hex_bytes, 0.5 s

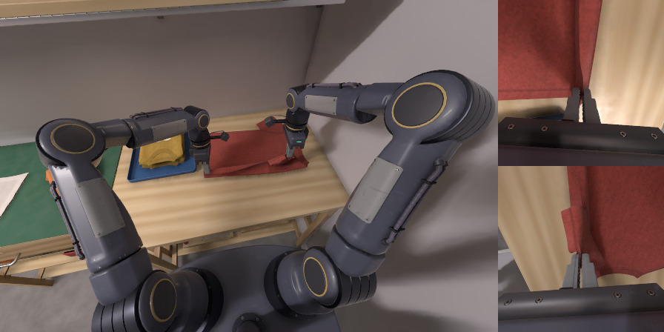R 152 544 447, 1 100 -9, -9 9 99, 4. L -166 616 420, 2 97 -23, 9 -23 -97, 5. Base. Head -9 54. Camera 1451, 0 82 58, 100 0 0

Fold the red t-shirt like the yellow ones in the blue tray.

8055E97FE800800800F1480B8DF7EE8A18077FEF11800800800800800
